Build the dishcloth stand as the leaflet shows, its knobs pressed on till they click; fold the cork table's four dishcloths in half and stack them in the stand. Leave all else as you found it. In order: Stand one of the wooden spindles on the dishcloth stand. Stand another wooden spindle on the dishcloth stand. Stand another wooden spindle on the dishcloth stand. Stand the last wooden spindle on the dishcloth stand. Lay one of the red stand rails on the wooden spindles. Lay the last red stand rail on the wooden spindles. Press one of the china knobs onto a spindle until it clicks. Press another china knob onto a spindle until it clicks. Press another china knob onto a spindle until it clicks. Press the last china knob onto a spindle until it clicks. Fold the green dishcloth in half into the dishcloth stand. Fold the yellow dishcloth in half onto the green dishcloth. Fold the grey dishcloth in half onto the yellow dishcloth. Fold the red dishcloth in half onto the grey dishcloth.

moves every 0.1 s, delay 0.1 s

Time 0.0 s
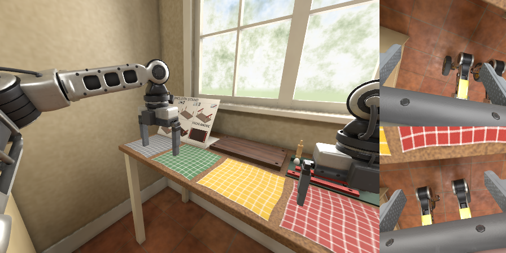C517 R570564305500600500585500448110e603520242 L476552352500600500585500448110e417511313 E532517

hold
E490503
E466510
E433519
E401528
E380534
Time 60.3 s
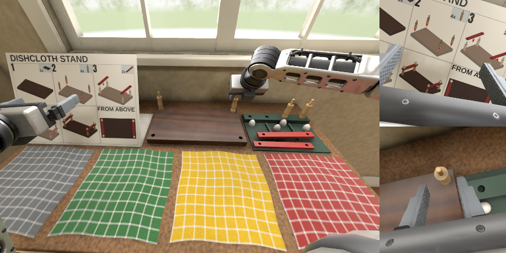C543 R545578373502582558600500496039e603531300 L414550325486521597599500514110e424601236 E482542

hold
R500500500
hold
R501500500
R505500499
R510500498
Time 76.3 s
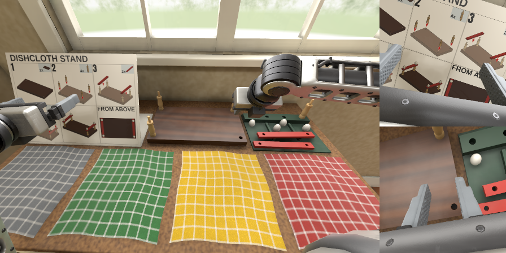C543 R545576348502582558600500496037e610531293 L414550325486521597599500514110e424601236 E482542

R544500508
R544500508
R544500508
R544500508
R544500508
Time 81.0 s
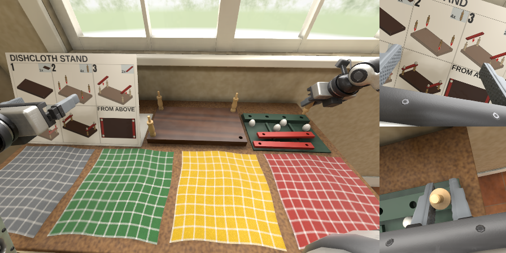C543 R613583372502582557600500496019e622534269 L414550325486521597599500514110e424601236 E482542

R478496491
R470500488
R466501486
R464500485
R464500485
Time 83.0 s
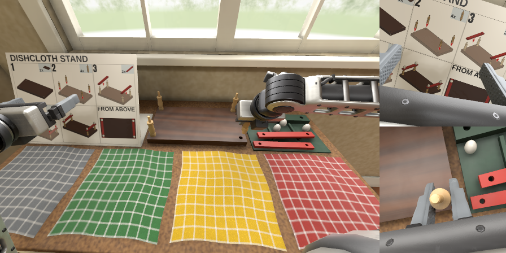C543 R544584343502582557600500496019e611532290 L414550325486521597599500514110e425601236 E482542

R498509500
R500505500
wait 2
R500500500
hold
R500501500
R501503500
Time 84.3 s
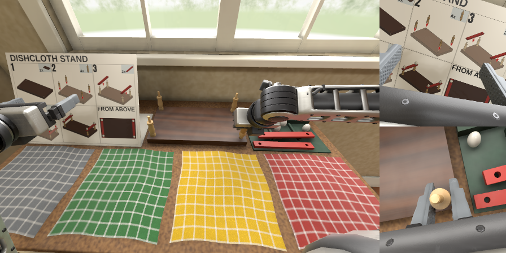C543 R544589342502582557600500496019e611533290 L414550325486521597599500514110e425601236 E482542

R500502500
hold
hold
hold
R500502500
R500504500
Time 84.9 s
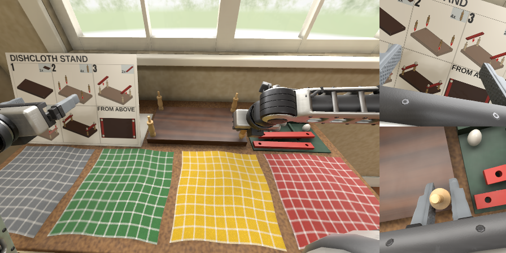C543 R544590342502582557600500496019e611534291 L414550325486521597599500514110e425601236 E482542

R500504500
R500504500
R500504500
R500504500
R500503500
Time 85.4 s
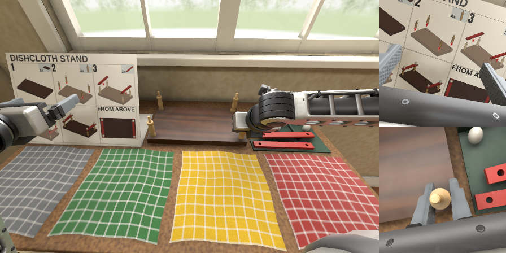C543 R544592342502582557600500496019e611534291 L414550325486521597599500514110e425601236 E482542

R500503500
R500504500
hold
hold
R500503500499500500520
R500502500
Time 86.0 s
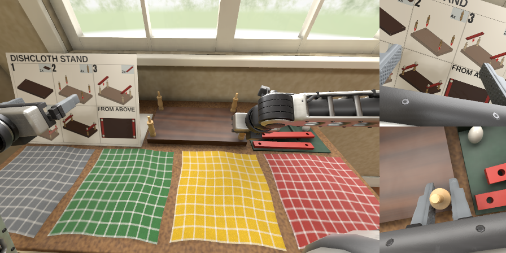C543 R544593342502582557600500496039e611535291 L414550325486521597599500514110e425601236 E482542

hold
hold
R500499500
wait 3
R500497498
R499493495
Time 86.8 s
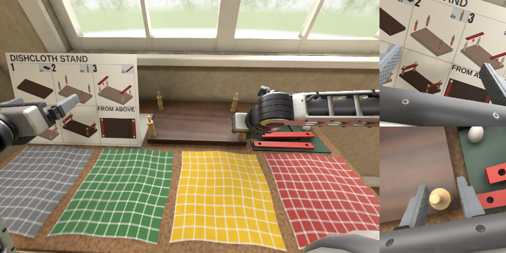C543 R544593342502582557600500496039e611534291 L414550325486521597599500514110e425601236 E482542

R499489492
R500485490
R500482487
R499479485
R499480487
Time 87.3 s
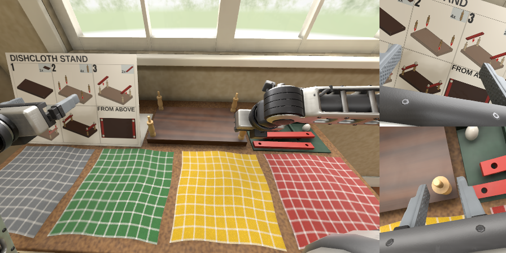C543 R544585337502582557600500496039e613533289 L414550325486521597599500514110e425601236 E482542

R500484490
R500489493
R499492496
hold
R500499500
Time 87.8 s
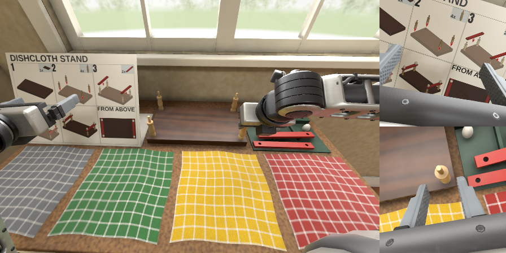C543 R543577332502582557600500496039e613532288 L414550325486521597599500514110e425601236 E482542

hold
hold
hold
R500500500
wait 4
R500498500498500500500
R501496500496500500500
R502494500494500500500
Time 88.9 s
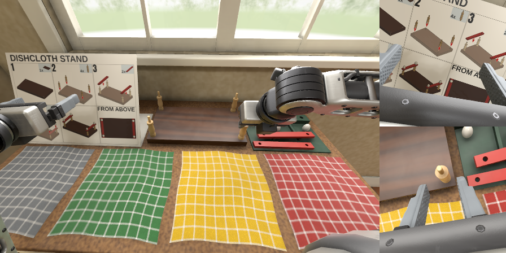C543 R543577332502584555600500496039e613531288 L414550325486521597599500514110e425601236 E482542

R503492501492500500497
R505491501491499500500
R509492501491496500500
R518496504493491499500
R526500506495486499500
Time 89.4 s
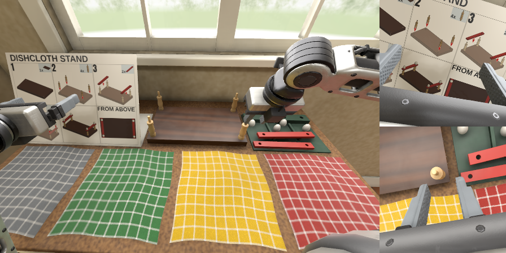C543 R547573333500591542600500501036e614530286 L414550325486521597599500514110e425601236 E482542

R529502506496484500500
R530502506497483500500
R530503506497483499500
R529503505497483499500
R525503505499483500500
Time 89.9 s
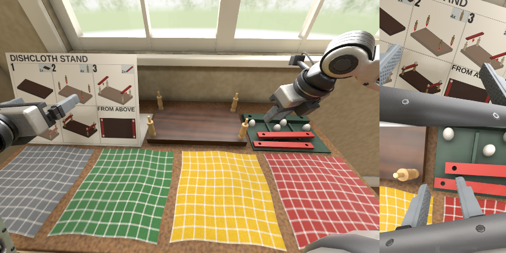C543 R565574337488594533594500534036e622534269 L414550325486521597599500514110e425601236 E482542

R521504505501483501500e504508484 Le500500500
R518505504501483501500
R517504504502483502500
R517505504502483502500
R517504504502483502497
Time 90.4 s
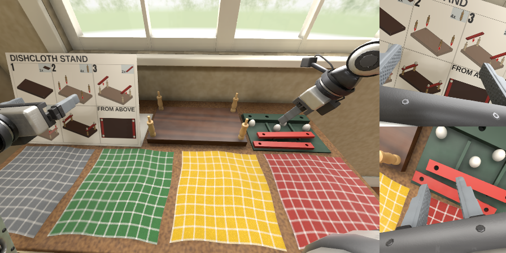C543 R575576339475592529578502563036e624537261 L414550325486521597599500514110e425601236 E482542

R517504504501483502500
R517504504502483502500
R517505504502483502500
R517505504502483502500
R517504504502483502500
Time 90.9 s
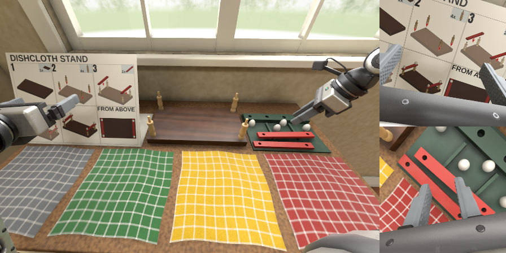C543 R584578341463590522556502583033e624537260 L414550325486521597599500514110e425601236 E482542

R517504503502483501500
R517505503501483501500
R517505503501483502500
R518504503502483502500
R517504503502484502500
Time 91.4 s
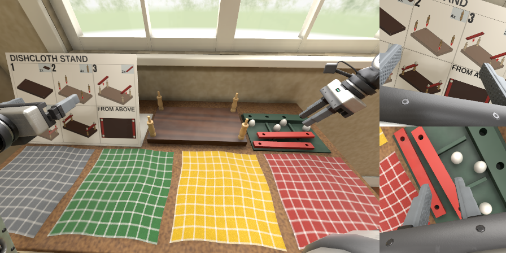C543 R594581343453588510524501597033e623536265 L414550325486521597599500514110e425601236 E482542

R513507503501486502500
R509510502501487501500
R503516500501490500500
R497520499500493500500
R495518499500495500500
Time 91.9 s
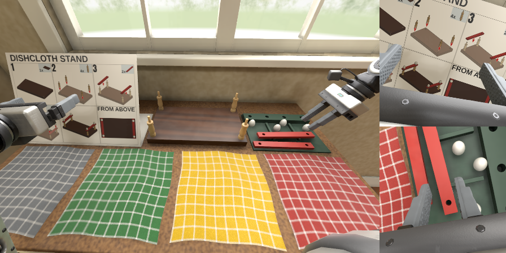C543 R598588344450587501502500600033e621535271 L414550325486521597599500514110e425601236 E482542

R496513500500497500500
R498507500
hold
hold
R499501500
R498503500
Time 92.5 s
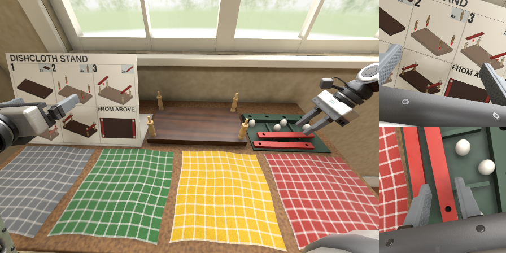C543 R597592344450587499499500600033e621535273 L414550325486521597599500514110e425601236 E482542

R497505500
R496506499
R495508499
R494510500
R495509500
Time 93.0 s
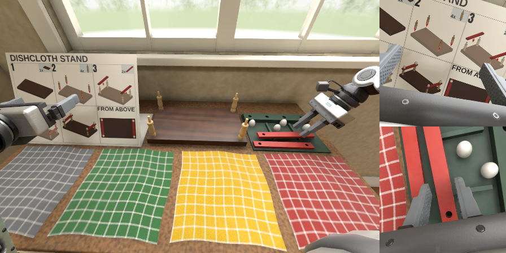C543 R594595343450587499499500600033e621535273 L414550325486521597599500514110e425601236 E482542

R496507500
R497505499
R498504500
hold
hold
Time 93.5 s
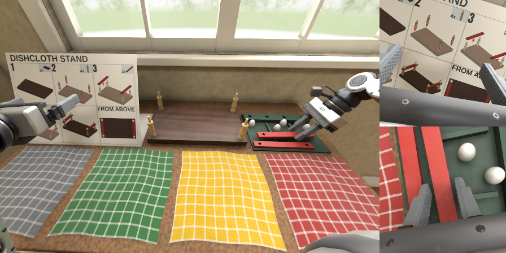C543 R592599343450587499499500600033e620535273 L414550325486521597599500514110e425601236 E482542

R500500500
hold
R500500500500500500466
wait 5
R500499500
R500497500
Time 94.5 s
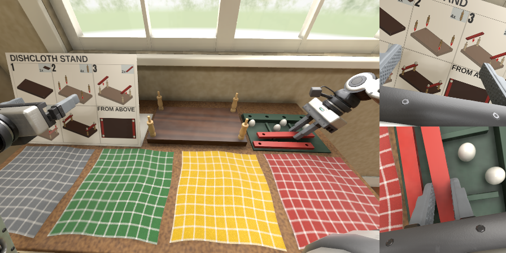C543 R592599343450587499499500600022e620535273 L414550325486521597599500514110e425601236 E482542

R500494500
R500493500
R500492500
R500490500
R500491500
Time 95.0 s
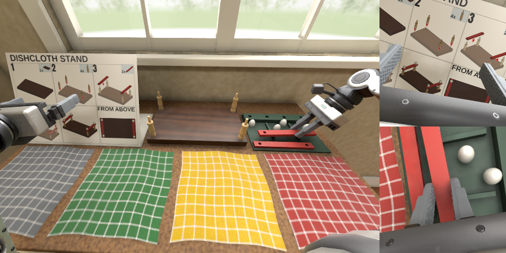C543 R593595343450587499499500600022e621535272 L414550325486521597599500514110e425601236 E482542

R499492500
R499494500
R500496500
hold
hold
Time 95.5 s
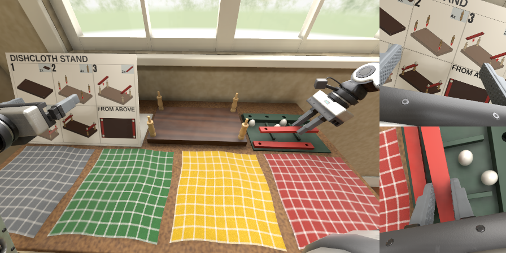C543 R592592343450587499499500600022e621535272 L414550325486521597599500514110e425601236 E482542

hold
R499495500
R499490499500501500500
R498485499500503500500
R497480499500504500500
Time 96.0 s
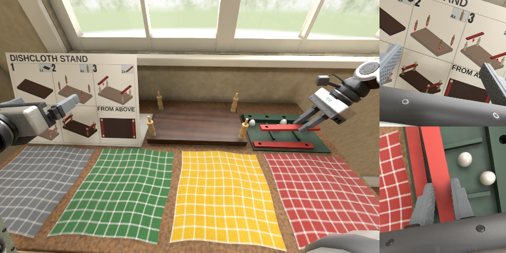C543 R592588343450587501501500600022e621534271 L414550325486521597599500514110e425601236 E482542

R497474498500505500500
R495470498500506500500
R492469498500507500500
R489471499500509500500e500503495
R483481500500512501500e500504495
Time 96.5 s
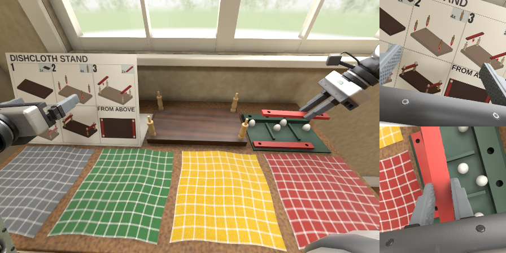C543 R588572342451587507514500599022e623535267 L414550325486521597599500514110e424601236 E482542

R477492502500514501500e500504494
R474498502500514500500
R474499502500514500500
R475499502500515501500
R475499502500515501500
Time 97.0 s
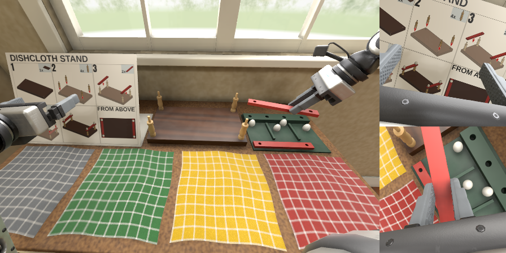C543 R576570343454587519538500592022e623536265 L414550325486521597599500514110e425601236 E482542

R474499501500514500500
R474499501500514500500
R475499502500515500500
R475499502500515501500
R475499502500515501500
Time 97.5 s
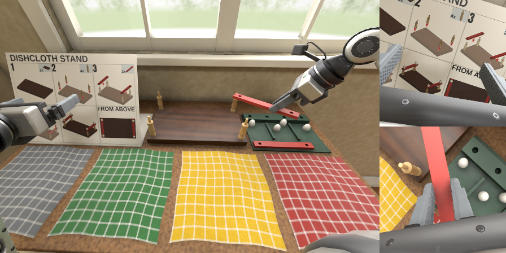C543 R561569344462587532565500576022e622535268 L414550325486521597599500514110e425601236 E482542

R475499501500515500500
R475499501500515500500
R474500501500514500500
R471500503500514500500
R467500504500515500500
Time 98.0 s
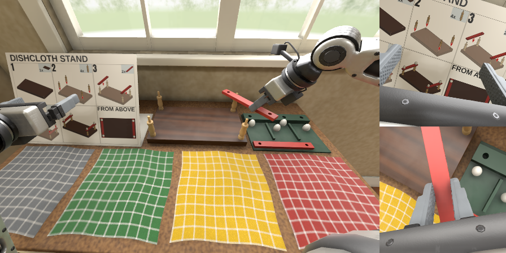C543 R546569345473587542583499555022e618531279 L414550325486521597599500514110e424601236 E482542

R463500504500515501500e478487536
R461501505500514501500e471483539
R460501506500514500500e465484541
R459501506500515500500
R459501505500515501500
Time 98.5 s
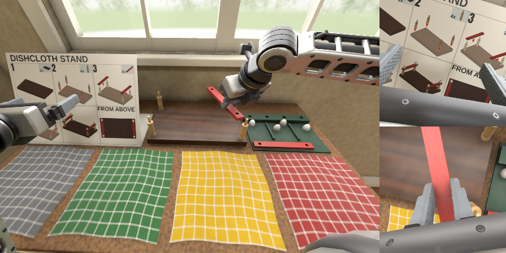C543 R526570348484587547594499533022e606525296 L414550325486521597599500514110e425601236 E482542

R460501505500514501500
R460500505500514500500
R459500505500514500500e448490525
R459501505500513500500e448491520
R460501505500512501500e450494515
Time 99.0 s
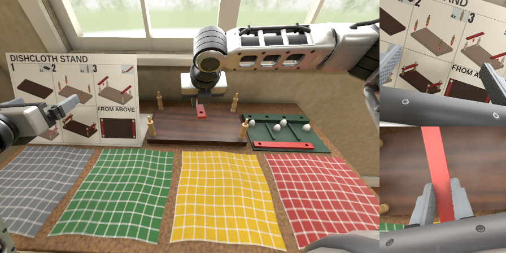C543 R502570351499587549600499503022e574519316 L414550325486521597599500514110e425601236 E482542

R459502505500508501500
R459503505500503500500
R463503504
R468502503
R473502503
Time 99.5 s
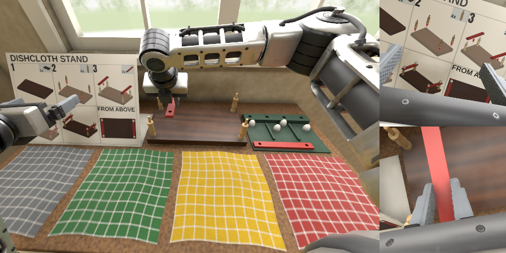C543 R481572353503587549600499496022e551519320 L414550325486521597599500514110e425601236 E482542

R478502503
R483501503
R488500502
R494500501
hold
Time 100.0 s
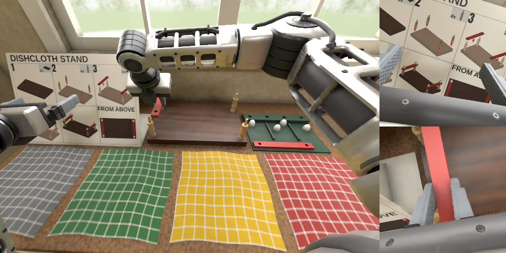C543 R472572354502587549600500496022e543520320 L414550325486521597599500514110e425601236 E482542

hold
R499500500
R497500500
R495501500
R493501500e493496498
R490500500e490497498
